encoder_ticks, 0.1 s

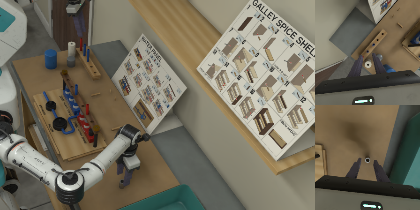R joints 98 67 -99 97 -87 88 -151, 458 -388 81, 0 0 -100, 2 -100 0, 48. L joints 104 48 -93 50 102 -91 -38, 603 431 192, 17 -17 -97, -65 -76 2, 38. Torso joints 367. Base. Camera -77 -1211 1452, 44 57 -69, 87 -48 15
3163,2811,926,3152,1055,3055,328,48,3229,2598,989,2612,3205,1009,1611,38,367,0,0,2048

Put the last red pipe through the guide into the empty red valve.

3163,2811,926,3152,1056,3055,327,48,3193,2570,1002,2500,3204,1028,1490,38,367,0,0,2048
